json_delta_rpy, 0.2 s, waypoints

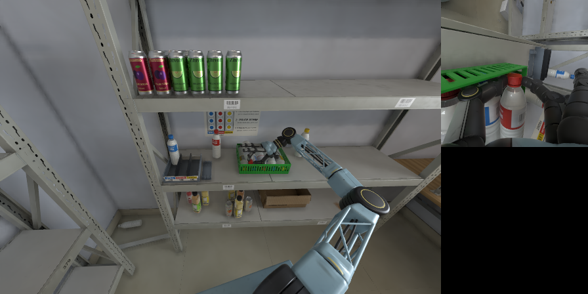R 706 -220 1026, 6 81 -58, 16 57 81, 23, tips 0 -24 175, 30 119 162, 0 22 177, -30 120 161. Base. Head -15 34. Camera 26 179 1649, 80 -22 -56, -27 -96 0

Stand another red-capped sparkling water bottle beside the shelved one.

{"arm": {"position": {"x": -1.1, "y": -0.6, "z": 17.7}, "rotation": {"roll": 1.4, "pitch": 1.2, "yaw": -4.1}, "grip": 0.05, "thumb": {"thumb_x": 0.0, "thumb_y": 29.0, "thumb_z": -13.7}, "index": {"index_x": 0.0, "index_y": -8.0, "index_z": 6.0}, "middle": {"middle_x": 0.0, "middle_y": -43.1, "middle_z": -23.7}, "ring": {"ring_x": 0.0, "ring_y": -7.9, "ring_z": 6.0}}}
